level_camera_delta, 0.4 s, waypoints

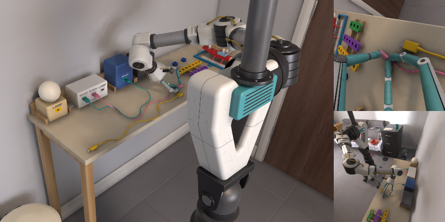R 110 821 1339, 58 69 43, -55 73 -41, 14, tips 0 -27 200, 6 0 199, -6 0 199. Base. Camera 831, 5 58 81, 100 -8 0

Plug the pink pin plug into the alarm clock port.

R499491499500499500498t500500500i489499497m511498497 B500500500
